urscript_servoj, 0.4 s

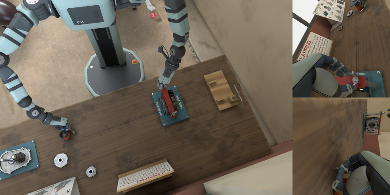R joints 90 42 39 75 -10 -23 -144, 582 -217 6, 57 7 -82, -12 99 0, 0, tips 14 33 90, 17 41 90, 6 37 57, -8 35 51. L joints 153 28 -27 119 -26 -11 -67, 439 325 181, 0 1 -100, -80 60 1, 25, tips 12 -20 104, 20 -59 105, 5 -58 105, -9 -34 55. Torso joints 805. Base. Camera 879 213 1335, -31 2 -95, 12 99 -2
servoj([1.5705, 0.7246, 0.6859, 1.3138, -0.1726, -0.4020, -2.5161]) # right
rq_move(255) # right
set_thumb([0.014, 0.033, 0.090]) # right
set_index([0.017, 0.041, 0.090]) # right
set_middle([0.006, 0.037, 0.057]) # right
set_ring([-0.008, 0.035, 0.051]) # right
servoj([2.6642, 0.4908, -0.4700, 2.0766, -0.4553, -0.1944, -1.1699]) # left
rq_move(175) # left
set_thumb([0.012, -0.020, 0.104]) # left
set_index([0.020, -0.059, 0.105]) # left
set_middle([0.005, -0.058, 0.105]) # left
set_ring([-0.009, -0.034, 0.055]) # left
set_torso([0.805])
set_base([0.000, 0.000, 0.0000])

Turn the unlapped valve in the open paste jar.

servoj([1.5782, 0.7246, 0.6798, 1.3187, -0.1687, -0.4008, -2.5188]) # right
set_thumb([0.015, 0.036, 0.089]) # right
set_index([0.017, 0.040, 0.090]) # right
set_base([0.000, 0.000, -0.0001])
